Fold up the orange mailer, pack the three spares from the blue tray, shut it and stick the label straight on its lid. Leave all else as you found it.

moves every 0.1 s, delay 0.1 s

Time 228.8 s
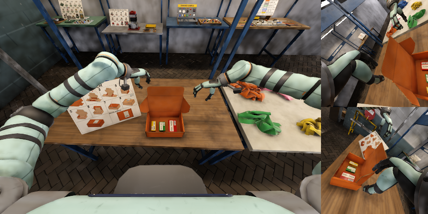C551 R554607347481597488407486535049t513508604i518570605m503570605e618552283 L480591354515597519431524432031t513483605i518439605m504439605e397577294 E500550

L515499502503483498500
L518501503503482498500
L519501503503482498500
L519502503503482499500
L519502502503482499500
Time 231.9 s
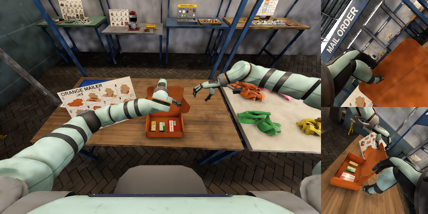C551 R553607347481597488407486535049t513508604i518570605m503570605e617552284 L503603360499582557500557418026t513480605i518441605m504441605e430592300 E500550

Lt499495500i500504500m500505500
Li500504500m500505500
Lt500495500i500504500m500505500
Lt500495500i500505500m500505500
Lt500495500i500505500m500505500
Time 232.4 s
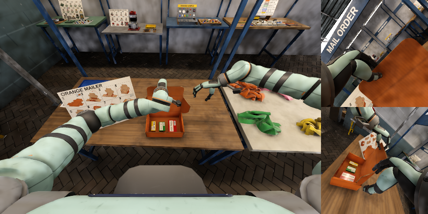C551 R553607347481597488407486535049t513508604i518570605m503570605e617552284 L502603360499582557500557418012t512473605i518447605m504449605e430592300 E500550

Lt500494500i500505500m499505500
Lt500494500i500505500m499505500
Lt500499499i500505500m500500499
Lt501494497i500503498m501503498
Lt502486494i499508496m501505497
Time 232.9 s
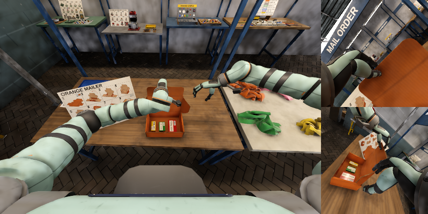C551 R553607347481597488407486535049t513508604i518570605m503570605e617552284 L503602360499582557500557418003t512469606i518452606m503453606e430592300 E500550

Lt503478491i499511495m500507497
Li499511495m500507497
L499498496501500500500
L499500484506500500500m501508496
L499502472511500500500
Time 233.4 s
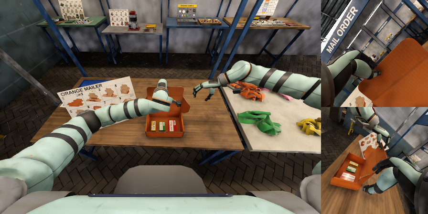C551 R553607347481597488407486535049t513508604i518570605m503570605e617552284 L502603359499582557500557418000t512466604i517454605m503454605e430592300 E500550

L499507466514500499500
L499512466515500499500e495517486
L499517469514500500500
L499522474513500501500
L499525480513500500500t502486494i500514494m500510495
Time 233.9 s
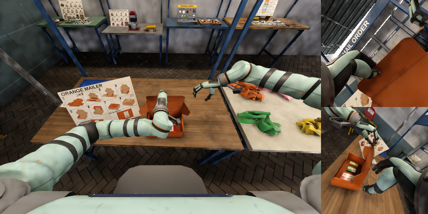C551 R553607347481598488407486534049t513508604i518570605m503570605e617552284 L502606346500568574501574432000t512464604i516453605m504453606e428602293 E500550

L499528486513500500500
L499530491513500500500t502486494i500514495m499510496
L499529494513500500500t503484492m499509496e505509492
L499526498512501500500t503482491i501511496m500507497
L499524501511501500500
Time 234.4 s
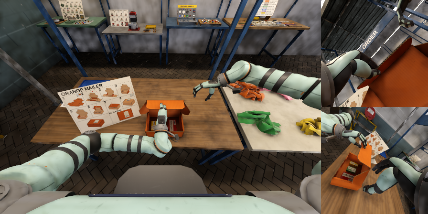C551 R553607347481597488407486535049t513508604i518570605m503570605e617553285 L502619337499544590501590456000t512464604i516453605m503452606e429608286 E500550

L499523504510500500500
L500521506509500500500t501485494i500509497m500508498
L500515505504501501500t500494498i499504499m499504499
L500508504t499499499i499502499m500502499
L499503503498500500500t500499499i499501499m500502499
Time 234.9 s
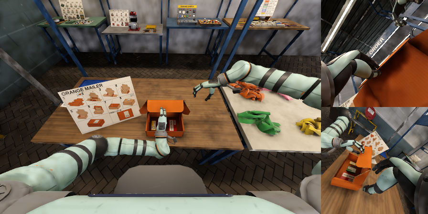C551 R553607347481598488407486535049t513508604i518570605m503570605e617553285 L503627339500524597500597476007t513468605i518450606m504447607e434612284 E500550

L499501501t500499499i500501499m500502499
Lt500500499i500500499m500501499
Lt500505499i500497499m500498498
Lt500513500i500491499m500492498
Lt500515500i501486499m500488498
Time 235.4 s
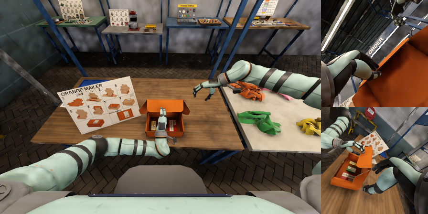C551 R553607347481597488407486534049t513508604i518570605m503570605e617552284 L503628339500525597500597475012t513470604i517446606m503444606e434612283 E500550

Li501488499m501489498
Li501492499
Lt500502500
L498498497499500500500t500505501i501496500m500496500
L495490484497502500500t500507501i501494500m500494500
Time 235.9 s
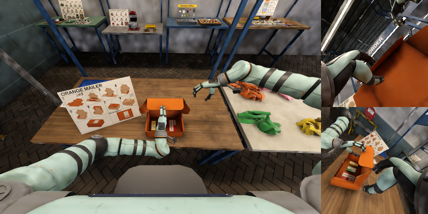C551 R553607347481597488407486535049t513508604i518570605m503570605e617552284 L502628339500526597500597474042t513484604i518429604m504429604e433612283 E500550

L490481471496505500500e474494502
L483479474493509500500t500504500i500498500
L478482484490512501500i499502501m499501501
L476484490490513501500i499505501m499505501
L476484492490514502500i499505501m500506501
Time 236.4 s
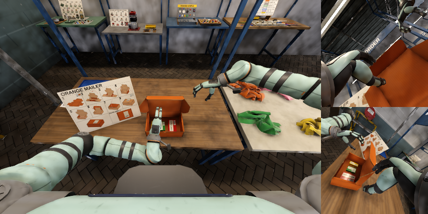C551 R553607347481597488407486535049t513508604i518570605m503570605e617552284 L496621329511537592495593463055t513491605i518424604m504424604e418606285 E500550

L476484491489514503500i500504500e460459513
L477484491489513503500i500502500m500502500e462454511
L478484493490513503500
L478485495490514504500
L480488498490514505500
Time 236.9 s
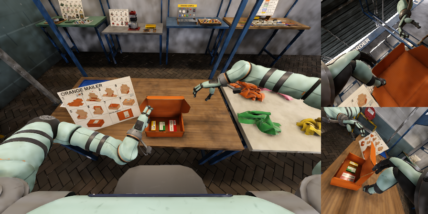C551 R553607347481597488407486535049t513508604i518570605m503570605e617552284 L485614324531556577479583448050t513492605i518429605m503430605e397584290 E500550

L481489502490514505500
L483491505490514504500
L484492508490513505500e484447493
L485493511490513505500e490451493
L487495513489514505500e492459491
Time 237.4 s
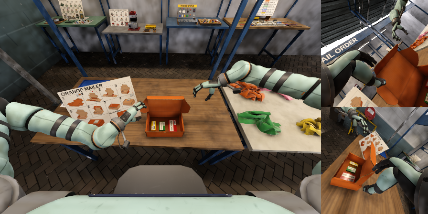C551 R553607347481597488407486535049t513508604i518570605m503570605e618552284 L476610325543571555458570442050t513492605i518430605m503430605e384555288 E500550

L487496514490514506500
L487495514490514506500
L488495514490514506500
L490497514490514507500e490509489
L491498513491512507500
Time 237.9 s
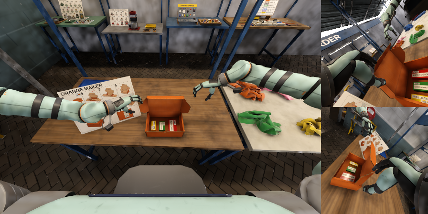C551 R553607347481597488407486535049t513508604i518570605m503570605e618552284 L469608332546584529436554445050t513492605i518430605m503430605e380540283 E500550

L488498512493510507500
L485498513493509508500
L487496513492511507500
L490496514492513508500
L491496514493513509500
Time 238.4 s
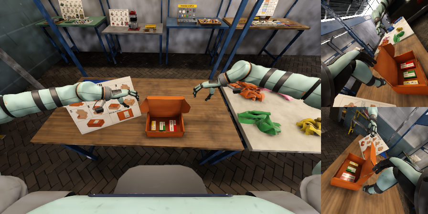C551 R553607347481598488407486535049t513508604i518570605m503570605e618552284 L462608339537593506419535453050t513492605i518430605m503430605e377557278 E500550

L493496511494511507500
L496497505
L498498500499501501500
hold
hold
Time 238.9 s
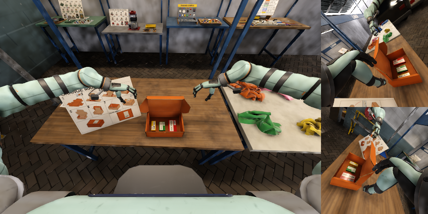C551 R553607347481597488407486535049t513508604i518570605m503570605e618552283 L459607344528596493410524464050t513492605i518430605m503430605e381557284 E500550

hold
hold
L502499499
hold
hold
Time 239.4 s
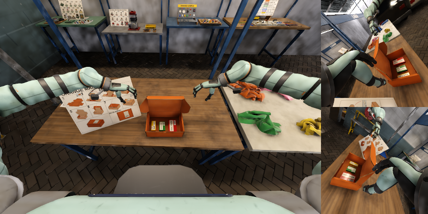C551 R553607347481597488407486535049t513508604i518570605m503570605e618552284 L459607344528596493410524464050t513492605i518430605m503430605e381557284 E500550

L500498499
hold
R499500500t500498500i500502500m500502500 L501500500499500500500t500503500i500497500m500497500
R494506507495503500500t500495500i500505500m500505500 L508507512494498502500t500505500i500495500m500495500
R487513515490507500500 L517516527487496503500
R484516520489510501500 L522521534483495503500
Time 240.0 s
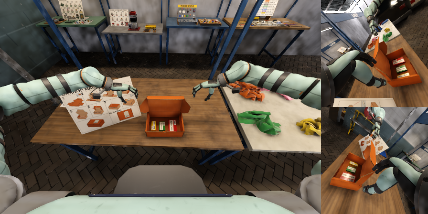C551 R552608348481597485408487537053t513507604i518572605m503572605e616553286 L460609346527596489410521462054t512494605i518427605m503427605e384558288 E500550

R484517522489510501500 L523522534483494503500
R485516520488510502500 L522523529483494502500
R485516517488510502500 L520525522484494501500
R484518512489509503500 L516528507486496498500
R485521506489508505500 L512529492488498496500
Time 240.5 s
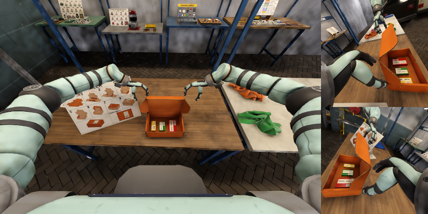C551 R544618358474591467416496554059t513504604i518575605m503575605e603561296 L472622361527588461414503449059t512496605i518425605m503425605e409566304 E500550

R487525498490505506500 L506519490493499497500
R489525491492502506500i500499500m500499500 L501506495498498499500t500499500i500501500m500501500
R492516490494505505500 L500501496499493498500t500498500i500503500
R496505493495509504500 L502499495497488497500t500500499i500501500
R497499494496510504500 L503499493496486496500t500498500i500502500m500501500
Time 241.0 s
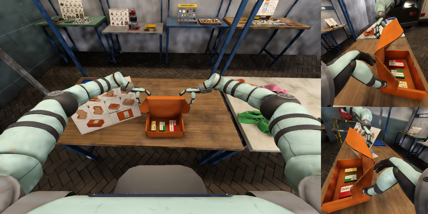C551 R537630358461580455422498563058t513504604i518575605m503575605e595571299 L476631359534581452417501444058t512496605i518426605m503425605e414573304 E500550

R497499494497510504500i500501500m500501500 L502499493496485496500t500501500i500498500m500499500
R495499494499509503500 L504499492498487497500
R493499493500507501500t500501500i500499500m500500501 L508499491501490498500t501500500i500499500m500501500
R492498493501507502500t500502500m500499500 L510499492502491498500t501499500i500501500m500501500
R492499493501509503500t501503500i500497500m500498500 L509499492501490497500t501498500i500503500m500502500
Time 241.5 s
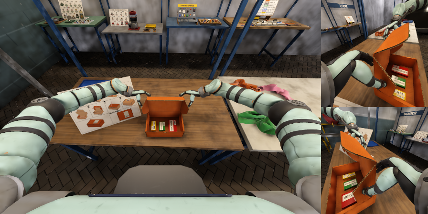C551 R534630355450576459434497575059t512503604i518575605m503575605e601573295 L479631356549577459433503426058t512496605i518425605m503425605e404575299 E500550

R492499493501510504500m500499499 L508499493500490496500i500501500m500501500
R493499494500509504500t501507500i500495500m500498500 L507499494500491495500t501494500i500504500m500502500e494510492
R494499493504506502500t501508500i500495500m500498500 L505499493504495498500t502492500i500504500m500502500
R496499490509502499500t501508500i500495500m500497500 L503499491509498501500t502492500i500505500m500503500
R497498488511500497500t501508500i500495500m500497500 L503498489511500503500t502493500i500504500m500504500
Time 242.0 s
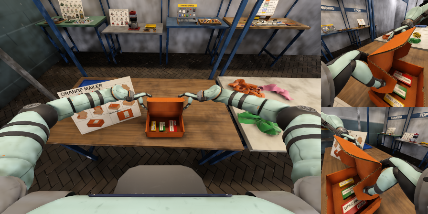C551 R530631353440574470447491584052t512507604i518570605m503572605e607575290 L483631353559575469446508416052t511493604i518429605m503428605e399577295 E500550

R498499488511500497500i500494500m500497500 L502498488512500503500t501493500i500504500
R498501485514500498500m500497500 L501500485514499502500t501493500i500505500m500503500e491488498
R499503482516501499500 L501503482516498500500t500494500i500504500e491486498
R500504482516501500500t500503500i500498500 L500504482516499499500t500496500i500503500e493492497
R500505484515501501500t499501500 L500504484515500499500t499498500i500502500e495499496
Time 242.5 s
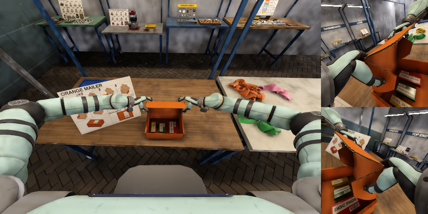C551 R530632347443582490447473581044t513511604i517567605m503568605e613574284 L483632347556582490447527419044t512489605i517432605m503432605e394570294 E500550

R500504489511501501500i500499500 L500504488511500500500t499500500i501501500e496505495
R500502494506500500500t499500500 L500502493506500500500
R499501497m500501500
Lt501500500m500499500
Rt501500500 Li500501500
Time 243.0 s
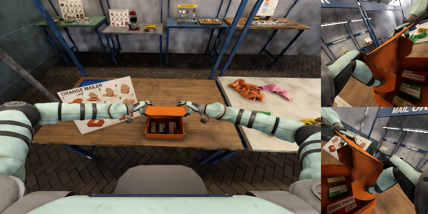C551 R530634343443582505448460576045t511510604i517567605m503568605e616580277 L483634343557582504448540425045t511490605i518431605m503433605e392571292 E500550

hold
R500499498501500500500i500499500 L501499497
R499501489503501500500 L500500489503500500500
R499503479506501500500 L499502481506501500500e493509490
R499506477510501500500 L498506479510501500500e490522482
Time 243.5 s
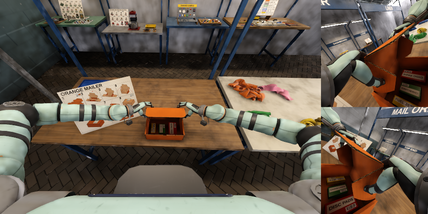C551 R530634340443582508449458575046t511510604i517568605m503569605e617580276 L483634340557582507447542426047t511490604i518431605m503432605e391570291 E500550

R500508480514500500500 L498509481514501499500e491531476
R500510483516499500500 L498510483517501499500e493536472
R501511485516500500500 L498510485517500500500e495536470
R502510488514499498500 L499509488514501502500e498526479
R501507492511497496500 L500507492510503503500
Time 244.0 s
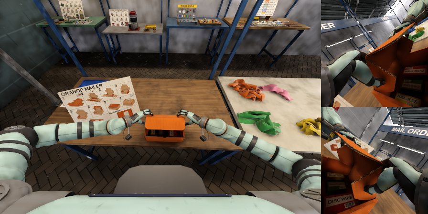C551 R530639332443578528448440561046t511510604i517568605m503569605e616598257 L482640333556578527446560441047t511490604i518430605m503432605e386585279 E500550

R500506494509497495500 L501505494508504504500
R499505494508497495500 L501505494508504504500
R499505494508496496500 L501505494509504505500
R498505494508496495500 L502504494509504505500
R498504494508497495500 L502504494508503505500
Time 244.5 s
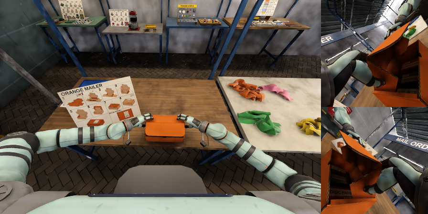C551 R530643329448577537439436547047t512509604i517568605m503569605e611607247 L482643330552577536437564456048t511491605i518430605m503432605e386589276 E500550

R499503494507497495500 L501504494507503505500
R502496499499498497500 L498496499499502503500
R505488505490500500500 L495487505490500500500
R507485510486502502500 L494485509485498498500e496481510
R507486511485503504500 L494486511485497497500t501500500i499500500m500498500e497482510
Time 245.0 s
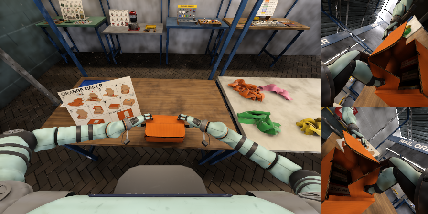C551 R531642329451579536434439544047t512509604i517568605m503569605e614603251 L481642330550579535433561458047t512491605i518431605m503432605e386587277 E500550

R508484510485504505500t501499500i500503500m500501500 L493485511486496496500t501502500i500499500
R510482508487504504500 L490483509487496496500
R518477502492501501500m500501500 L481477503492499499500t500501500
R527472496498498498500t500499500e516480488 L472471497498502502500
R530471492502497496500e515483482 L470471493502503504500
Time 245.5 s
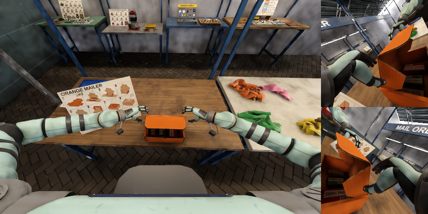C551 R539632332448583519440449561048t513509604i517570605m503570605e621588259 L473632334552583517438551441049t513491605i518430605m503430605e382578277 E500550

R527474492503496496500e513484484 L472474493503503504500e483491476
R519482495 L481482495502503503500
R510490498501498499500 L490490498
R504495500 L496495500
R501498500
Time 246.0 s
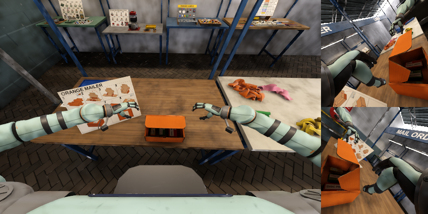C551 R550622331451585519435450557049t513509604i517570605m503570605e628580253 L462622333549586517433549445049t513491605i518430605m503430605e374573268 E500550

hold
hold
R500498498
hold
hold
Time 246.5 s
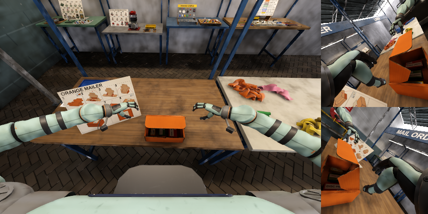C551 R550622330451585519435450557049t513509604i517570605m503570605e628580252 L462622332549586518433550445049t513491605i518430605m503430605e373573267 E500550

hold
R501499499
hold
R500498499
hold
R499502502500500498500t500498500i500502500m500502500 L505498498500499501500
R497508509499501495500 L510495495500497501500
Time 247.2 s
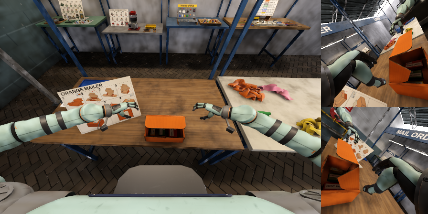C551 R550622330451585519435450557049t513509604i517570605m503570605e628580252 L462622332549586518433550445049t513491605i518430605m503430605e373573267 E500550

R496514515498501494500 L512493493500495501500
R496515517499501493500 L510492493500493502500
R495516518499501492500 L509492493500491504500
R493523524498501488500 L516491489499488505500e522470528
R490531530498501486500 L522489486499485505500e527478531
